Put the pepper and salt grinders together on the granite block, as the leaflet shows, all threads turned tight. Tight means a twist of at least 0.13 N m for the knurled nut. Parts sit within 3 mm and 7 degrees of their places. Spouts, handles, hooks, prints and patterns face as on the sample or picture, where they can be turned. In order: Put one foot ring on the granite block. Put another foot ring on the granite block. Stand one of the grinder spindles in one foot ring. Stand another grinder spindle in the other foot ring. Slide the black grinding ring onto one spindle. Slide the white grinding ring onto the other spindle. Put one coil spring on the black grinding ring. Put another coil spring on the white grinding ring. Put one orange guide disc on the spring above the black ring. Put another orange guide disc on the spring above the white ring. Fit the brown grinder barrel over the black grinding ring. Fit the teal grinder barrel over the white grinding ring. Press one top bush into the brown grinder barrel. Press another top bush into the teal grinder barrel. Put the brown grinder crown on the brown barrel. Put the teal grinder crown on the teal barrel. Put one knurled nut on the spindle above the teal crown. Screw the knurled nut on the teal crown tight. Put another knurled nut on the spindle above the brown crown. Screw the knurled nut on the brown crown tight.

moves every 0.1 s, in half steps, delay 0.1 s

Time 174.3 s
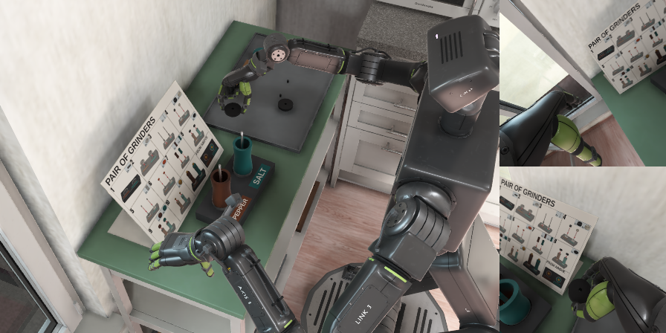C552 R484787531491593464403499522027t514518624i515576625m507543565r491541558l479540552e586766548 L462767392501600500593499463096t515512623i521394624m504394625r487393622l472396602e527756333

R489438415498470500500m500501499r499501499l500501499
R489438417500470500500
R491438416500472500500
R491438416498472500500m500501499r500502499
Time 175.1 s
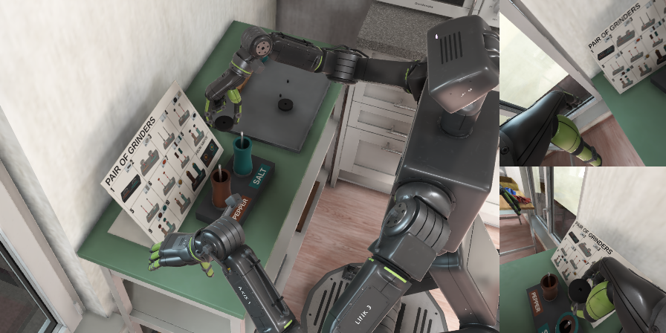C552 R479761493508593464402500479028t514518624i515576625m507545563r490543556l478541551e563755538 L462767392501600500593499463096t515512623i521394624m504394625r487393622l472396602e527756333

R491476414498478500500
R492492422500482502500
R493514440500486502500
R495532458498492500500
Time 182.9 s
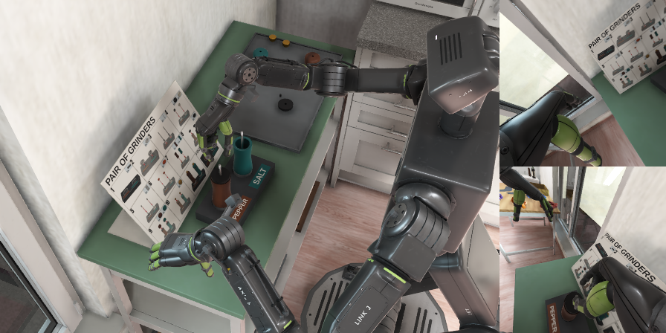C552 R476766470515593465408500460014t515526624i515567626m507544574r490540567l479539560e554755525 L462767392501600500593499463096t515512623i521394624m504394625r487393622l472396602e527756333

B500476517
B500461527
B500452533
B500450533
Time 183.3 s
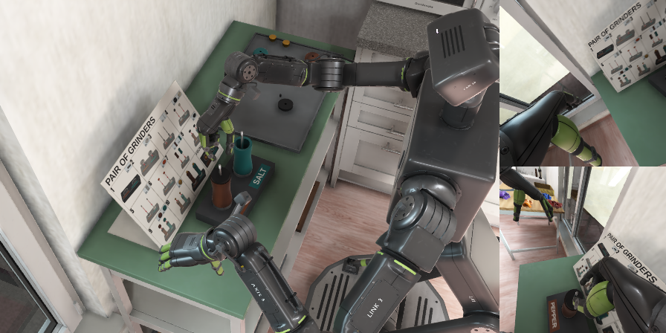C552 R478767473517593467411500455014t515526624i515567626m507544574r490540567l479539560e553756532 L469767394501600501595499469096t515512623i521394624m504394625r487393622l472396602e535756339

B500457529
B500470521
B501487510
hold
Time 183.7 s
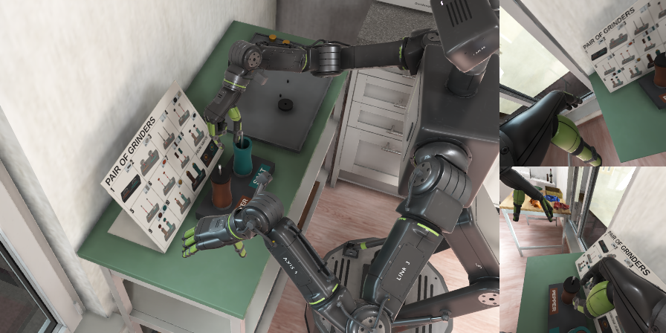C552 R482766481519592467415499448014t515526624i515567626m507544574r490540567l479539560e551755544 L479766402501600500597499476096t515512623i521394624m504394625r487393622l472396602e551756350

hold
hold
hold
hold
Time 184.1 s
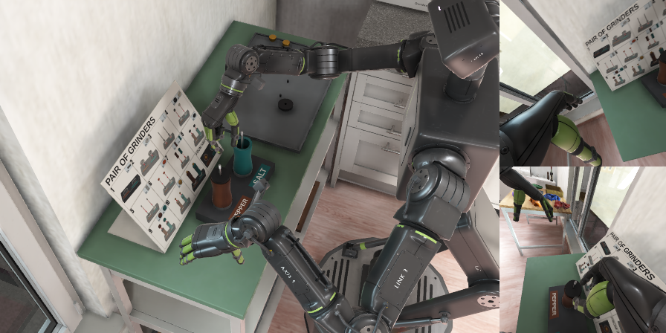C552 R481767477519593468415500448014t515526624i515567626m507544574r490540567l479539560e550755544 L477767398501600501597499476096t515512623i521394624m504394625r487393622l472396602e551756350

hold
hold
hold
hold
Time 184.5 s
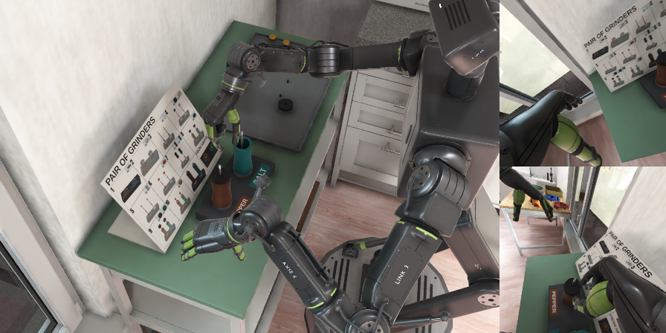C552 R482767479519593468415500448014t515526624i515567626m507544574r490540567l479539560e551755544 L478767400501600500597499476096t515512623i521394624m504394625r487393622l472396602e551756351

hold
hold
hold
hold
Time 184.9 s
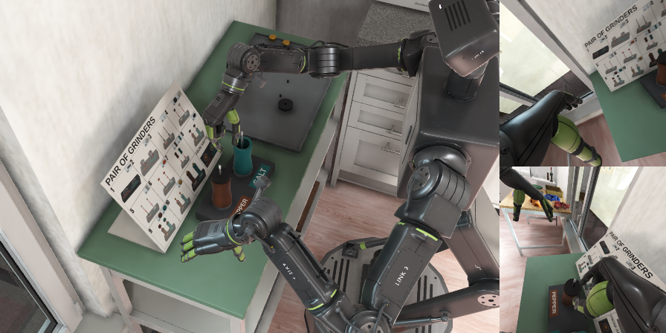C552 R481767479519593468415500448014t515526624i515567626m507544574r490540567l479539560e551755544 L478767400501600500597499476096t515512623i521394624m504394625r487393622l472396602e551756350

hold
R502486510t500497500i500503500
R503476522t500485500i500515500
R506482552t500480500i500520500
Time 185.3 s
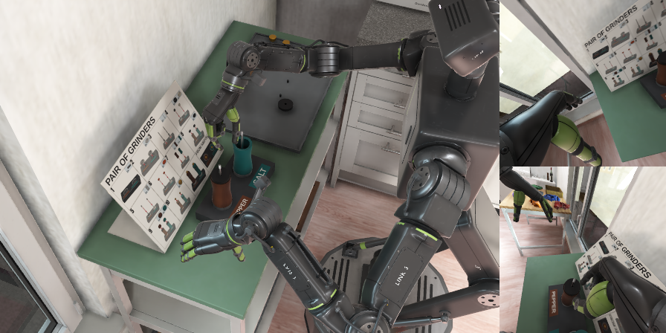C552 R481765480519593468415500448017t515524624i515569626m507544574r490540567l479539560e550755544 L478767400501600500597499476096t515512623i521394624m504394625r487393622l472396602e551756350

R511498578t500484500
R521518589500502500500
R533532591500504500500
R543542586500504500500
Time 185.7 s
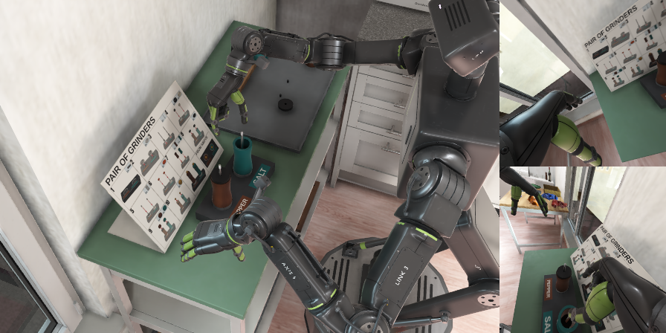C552 R484767496519593468414499449045t515506624i515588626m507544574r490540567l479539560e555756553 L478767400501600500597499476096t515512623i521394624m504394625r487393622l472396602e551756350

R547546582500506500500
R549548580500506500500
R547548580500506500500
R547548582500508498500
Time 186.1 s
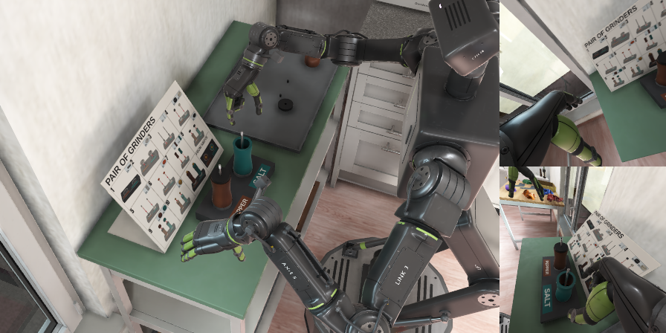C552 R494777515517593467412499453045t515505624i515588626m507544574r490540567l479539560e570763566 L478767400501600500597499476096t515512623i521394624m504394625r487393622l472396602e551756350

R547550582500510498500
R547550582500512500500
R547548580500512500500
R549548580500514500500
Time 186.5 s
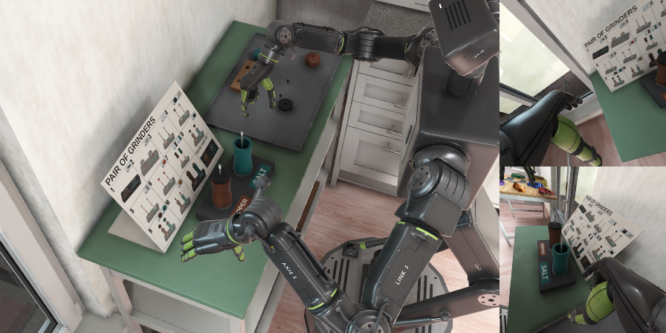C552 R504788533514593465408499461045t515505624i515588626m507544574r490540567l479539560e587768575 L478767400501600500597499476096t515512623i521394624m504394625r487393622l472396602e551756350

R549548580500518500500
R549548580500520500500
R549548580500522500500
R547548580500526500500
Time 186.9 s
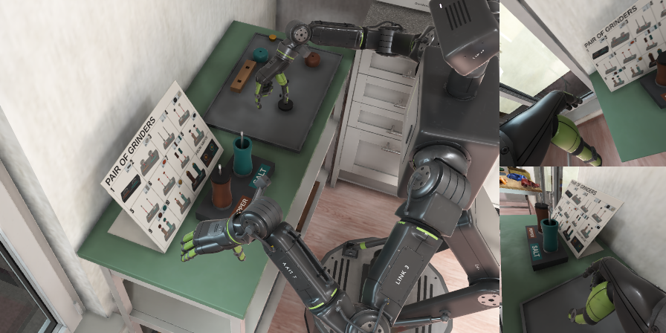C552 R514799551509593464403499474045t515505624i515588626m507544574r490540567l479539560e605768581 L478767400501600500597499476096t515512623i521394624m504394625r487393622l472396602e551756350

R547548576500526500500
R542546566500520498500
R534542553502514498500
R519534531502508500500
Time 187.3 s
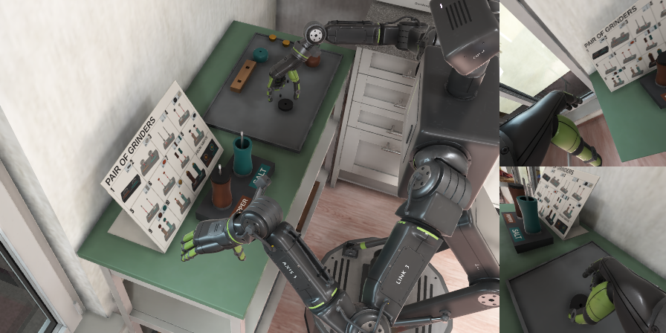C552 R524810567503593462400500491045t515505624i515588626m507544574r490540567l479539560e620765584 L478767400501600500597499476096t515512623i521394624m504394625r487393622l472396602e551756351

R511524516
R504514506500500500500
R502504502
R502500500
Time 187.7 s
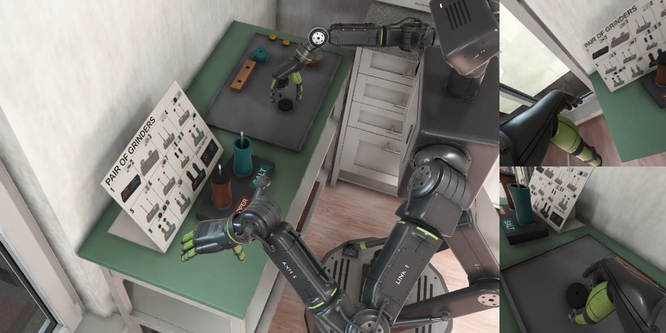C552 R525815570502593463400500493045t515505624i515588626m507544574r490540567l479539560e623766584 L478767400501600500597499476096t515512623i521394624m504394625r487393622l472396602e551756351

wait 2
R502498498
R502500498t500505500i500497500
R502508496
R500516494i500497500
R500518494t500504500i500496500
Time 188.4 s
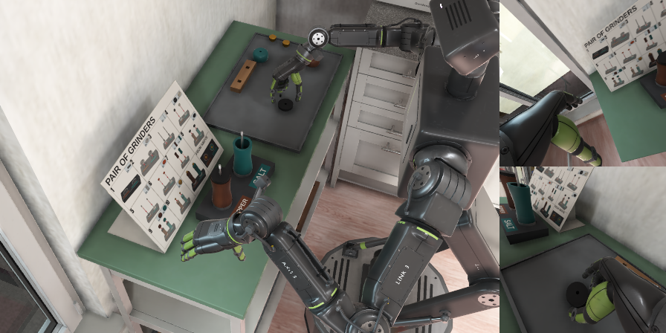C552 R526816570502593463400500493041t515509624i515586626m507544574r490540567l479539560e623766583 L478767400501600500597499476096t515512623i521394624m504394625r487393622l472396602e551756351

R502516498t500504500i500496500
R502508500i500496500
R502502500t500503500i500496500
Rt500503500i500495500
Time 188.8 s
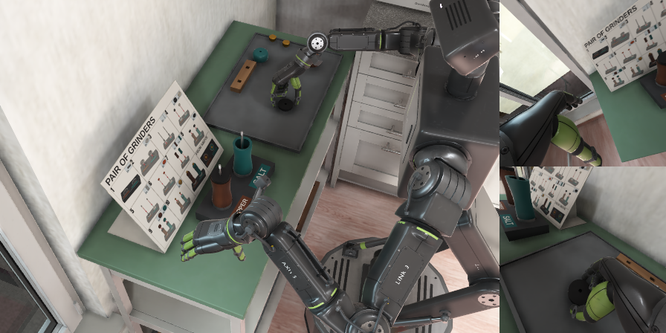C552 R525820569503593463400500493034t515513624i515581626m507544574r490540567l479539560e623768582 L478767400501600500597499476096t515512623i521394624m504394625r487393622l472396602e551756351

Rt500504500i500495500
Rt500504500i500494500
Rt500501500i500497500r500500499
Rt501505499i501493499m500500499r500500498l500500499
Rt501510499i501490498m500500497r500500497l500500497
Rt501512499i501488498r500500497l501500497
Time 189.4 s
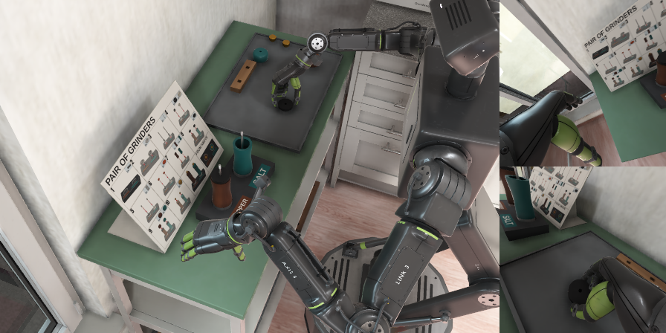C552 R525820569502593463400500493029t515515624i515576626m507544574r490540566l479539560e623768582 L478767400501600500597499476096t515512623i521394624m504394625r487393622l472396602e551756351

Rt501513498m500500497r500500497
R502494498t501513498i502488498m500500497r500500497l501501497
R500480496m500500497r500500497
R498462492m500500497r500500497l500500498
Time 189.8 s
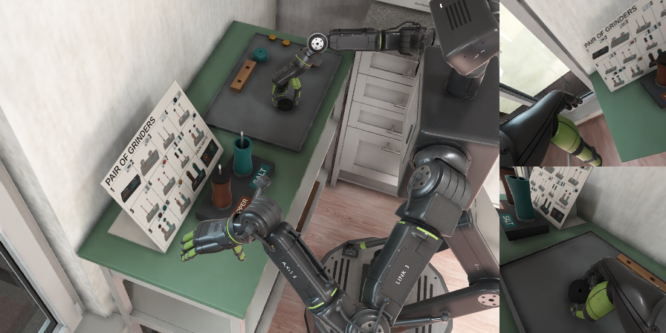C552 R525820569502593463400500493028t515516624i515575625m507544570r490540562l479539556e623768582 L478767400501600500597499476096t515512623i521394624m504394625r487393622l472396602e551756351

R487444472500496500500m500500497r500500497l500500498
R474434449500492500500
R465432431500488500500m500500497r500501498l500501498
R461434421500484500500
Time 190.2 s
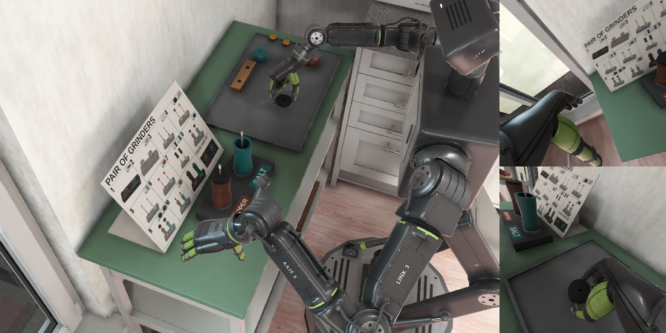C552 R522809563503593463401500490028t515516624i516575626m507544566r491540558l479540553e620765584 L478767400501600500597499476096t515512623i521394624m504394625r487393622l472396602e551756351

R459436419500482500500
R459438417500482500500m500501498r499501499l500501499
R459438415498482500500
R459438417498482502500
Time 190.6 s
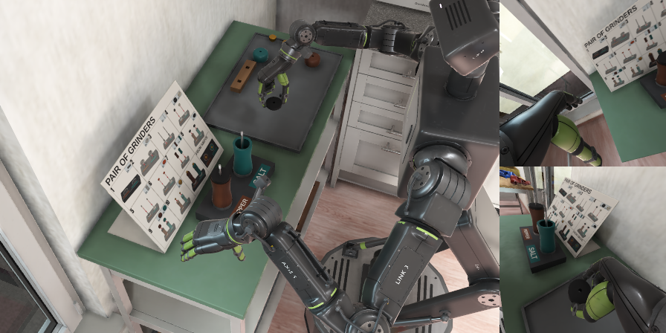C552 R513795545509593464403500477028t515516624i516575626m507544564r490541557l479541552e605767582 L478767400501600500597499476096t515512623i521394624m504394625r487393622l472396602e551756351

R461440419500482502500r500502499
R461440417500482500500
R461438417500482500500
R463440419500482500500
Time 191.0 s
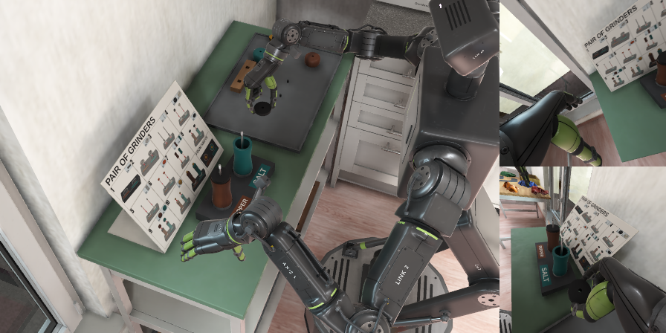C552 R504782527513593465407500464029t515516624i516575626m507545563r490543556l478542551e586767575 L478767400501600500597499476096t515512623i521394624m504394625r487393622l472396602e551756351

R465444425498484500500
R467450431498484502500
R472458439500488502500
R476468445500492500500
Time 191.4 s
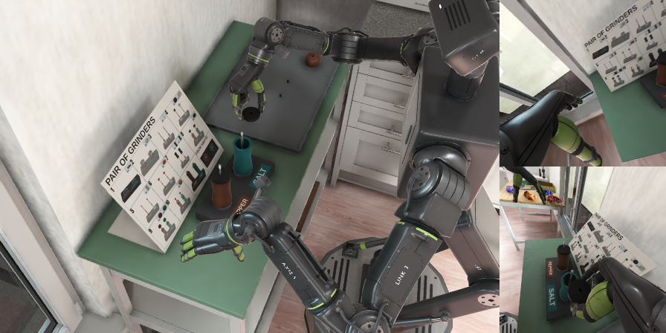C552 R496770510518593467412500452029t515516624i516575626m507545563r490543556l478542551e569762566 L478767400501600500597499476096t515512623i521394624m504394625r487393622l472396602e551756350

R480482455500496500500
R485496465500498502500
R491508478
R498512492
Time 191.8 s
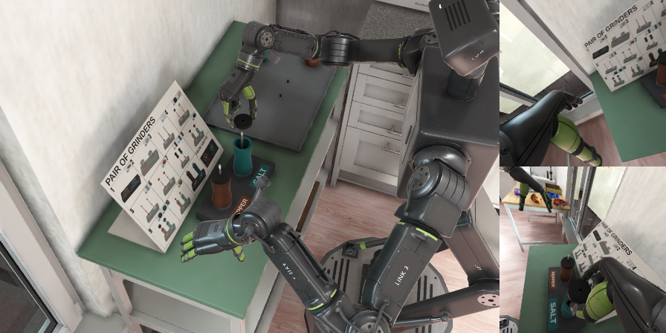C552 R491767499519593468414500448029t515516624i516575626m507545563r490543556l478542551e560759559 L478767400501600500597499476096t515512623i521394624m504394625r487393622l472396602e551756350

R502510500
R502506502
hold
hold
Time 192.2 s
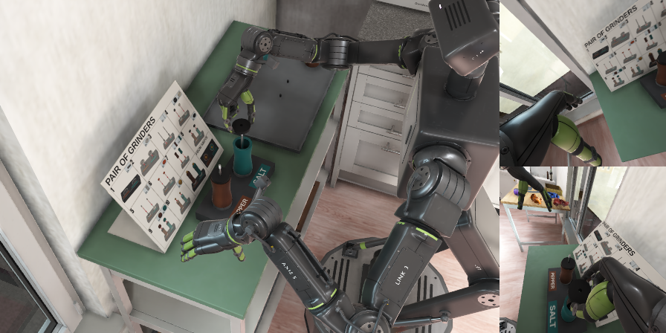C552 R490769498519593468414499448029t515516624i516575626m507545563r490543556l478542551e561760558 L478767400501600500597499476096t515512623i521394624m504394625r487393622l472396602e551756350

hold
R504510502
R506522504
R506530504
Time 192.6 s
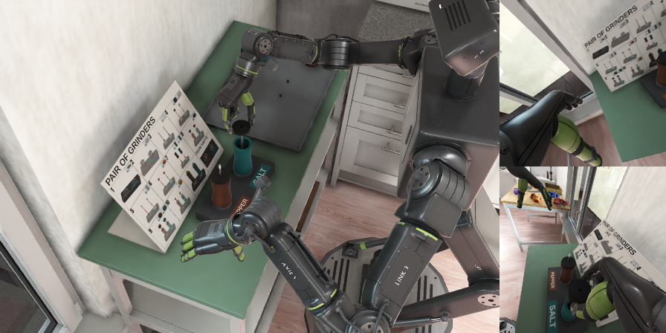C552 R490771498519593468414500448029t515516624i516575626m507545563r490543556l478542551e561761558 L478767400501600500597499476096t515512623i521394624m504394625r487393622l472396602e551756350

R504534504
R504546504
R504552502
R502544502
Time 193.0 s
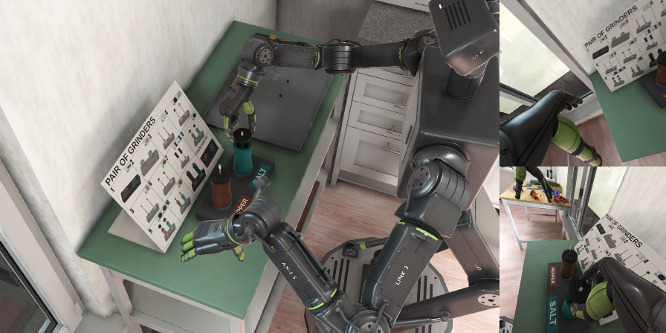C552 R490780498519593468414500448029t515516624i516575626m507545563r490543556l478542551e564765558 L478767400501600500597499476096t515512623i521394624m504394625r487393622l472396602e551756350

R502528502500500500500
R502512500
hold
hold
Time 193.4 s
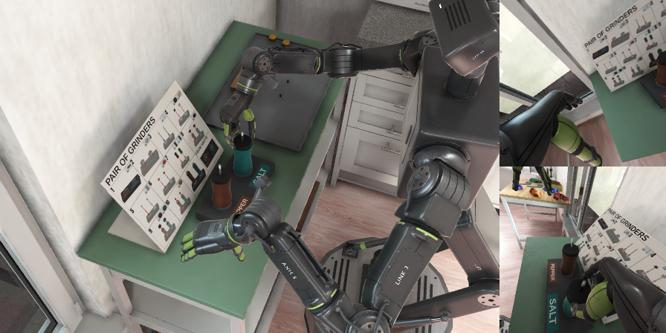C552 R490786498519593468414500448029t515516624i516575626m507545563r490543556l478542551e566768557 L478767400501600500597499476096t515512623i521394624m504394625r487393622l472396602e551756350

hold
Rt501506499i500494499
R502496502t499500500i500499500
R502488502t500498500i500502500
R502480500t500496500i500504500
R502476500t500495500i500506500m500499503r500499502l500499501
R502478502t500498500m500499507r500497503l501497503
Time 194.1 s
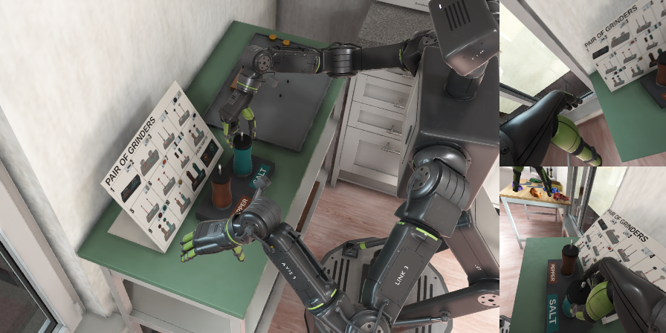C552 R490784498519593468414500448033t515514624i515577626m507545563r490543556l478542551e565767557 L478767400501600500597499476096t515512623i521394624m504394625r487393622l472396602e551756350

R502486502m500498507r500498506l501498505
Rm500500506r500499504l500499503
Rm500500505l500500502
Rr500500502l500500502
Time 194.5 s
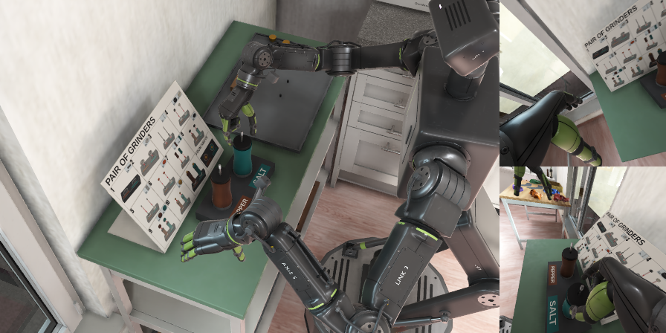C552 R490781498519593468414500448036t515512624i515582626m507543571r490540561l479539555e564766557 L478767400501600500597499476096t515512623i521394624m504394625r487393622l472396602e551756350

Rt500506500i500495500r500500505l501500504
Rt500512500i500488500
Rt500512500i500488500
Rt500510500i500489500
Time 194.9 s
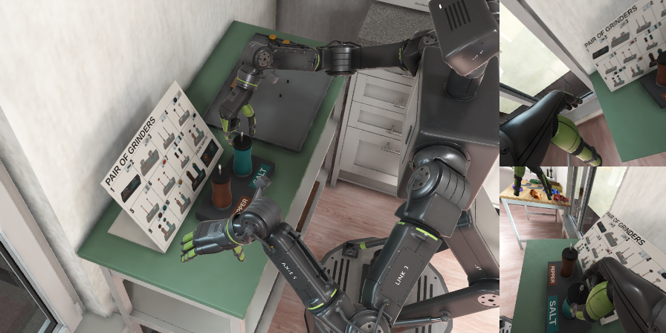C552 R490781498519593468414500448028t515517624i515576626m507544574r490540566l479539559e564766557 L478767400501600500597499476096t515512623i521394624m504394625r487393622l472396602e551756350

Rt500502500
Rt500503500
Rt500501499i500497499
Rt500506499i500493498m500500499r500500499l500500499
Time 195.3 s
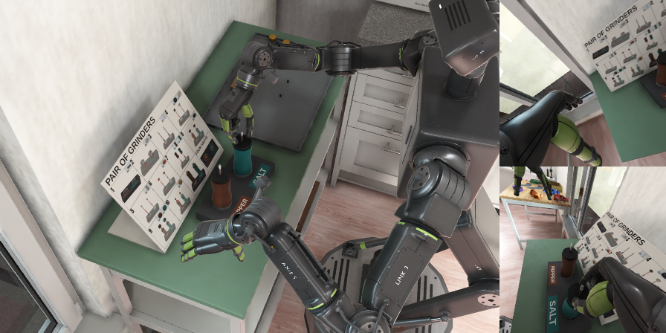C552 R490781498519593468414500448014t515526624i515566626m507544574r490540566l479539560e564766557 L478767400501600500597499476096t515512623i521394624m504394625r487393622l472396602e551756350

Rt500501500i500498500m499500500l500501500
R502500502t500504499i500496499m500500499r500500499l500500499
R502502502t500500501i500504501m500500501r500500501l500500501
Rm500500501r500500501
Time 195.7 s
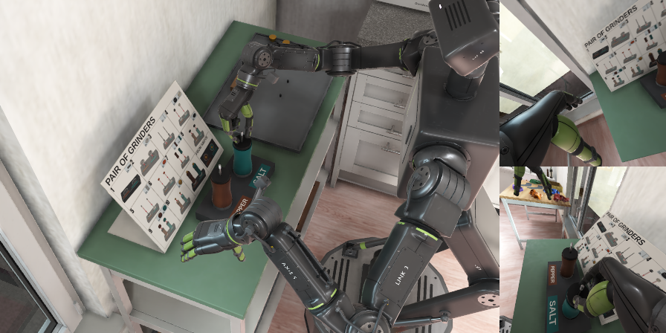C552 R490782498519593468414500448008t515530624i516561625m506543573r490540565l479539559e564766557 L478767400501600500597499476096t515512623i521394624m504394625r487393622l472396602e551756350

R504502500
R504504500
R502506502
R502510502t500499500
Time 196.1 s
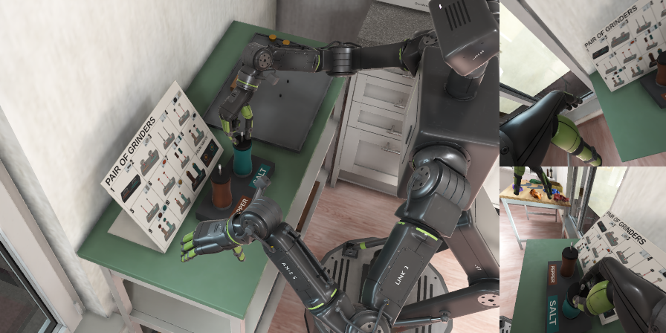C552 R490782498519593468414500448010t515529625i516565626m506544574r490540566l479539560e565766557 L478767400501600500597499476096t515512623i521394624m504394625r487393622l472396602e551756350

R502514502i499501500
R502518502
R504524502t498499500
Ri499501500
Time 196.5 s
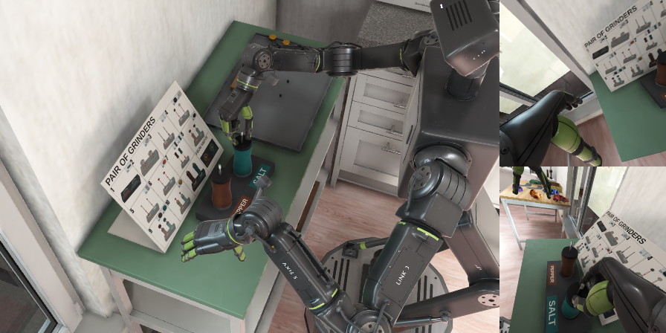C552 R490783498518593468414499448011t517528624i515565625m506544574r490540566l479539560e565767557 L478767400501600500597499476096t515512623i521394624m504394625r487393622l472396602e551756351

Rt497500500
R504524500t496500500
hold
R506522502t496498500i499504500
R506508502t495498500i499505500
R504494500
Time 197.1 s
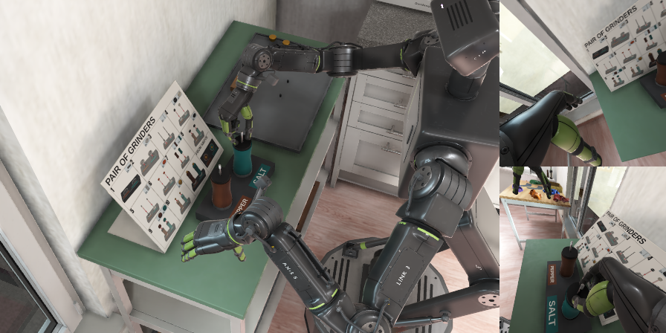C552 R490783498518593468414499448011t517528624i515565625m506544574r490540566l479539560e565767557 L478767400501600500597499476096t515512623i521394624m504394625r487393622l472396602e551756351

R504490500t495497500i499504501
Rt498498500
Rt502500500i501499500
Ri501498500
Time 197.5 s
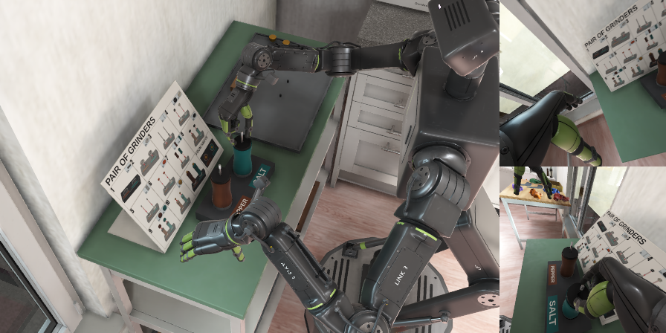C552 R490782498519593468414500448016t512526624i514570626m506544574r490540566l479539560e564766557 L477767400501600500597499476096t515512623i521394624m504394625r487393622l472396602e551756350

R502494502t502494500i500505500
R500480502t501482500i500517500
R500458502t501477500i500522500
R502430502
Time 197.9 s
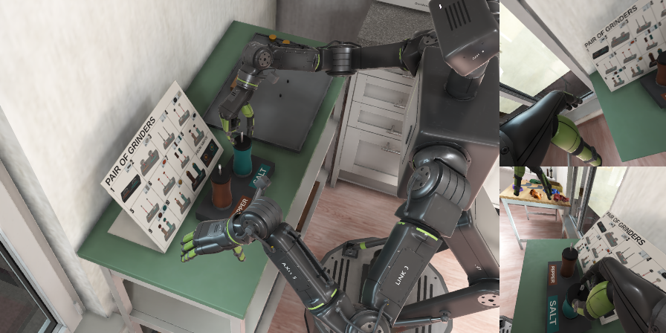C552 R490780498519593468414500448026t514519624i515576626m506544574r490540566l479539560e564765557 L478767400501600500597499476096t515512623i521394624m504394625r487393622l472396602e551756350

R504410506
R517410527500502500500
R530424557498506500500e512466542
R541450585496514500500
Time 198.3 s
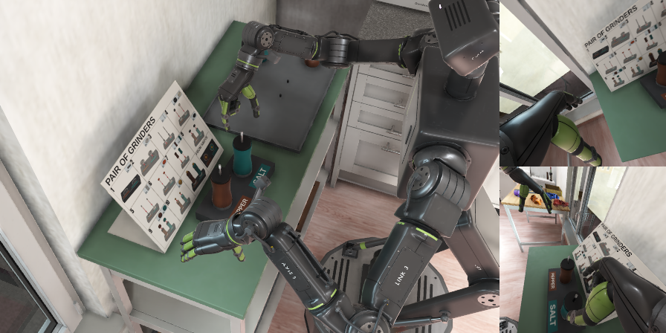C552 R491764500519593468414500449050t515502624i515591626m506544574r490540566l479539560e560758559 L478767400501600500597499476096t515512623i521394624m504394625r487393622l472396602e551756350

R550476598496520498500
R552496600496522498500
R550506600496524500500
R550512600496526500500
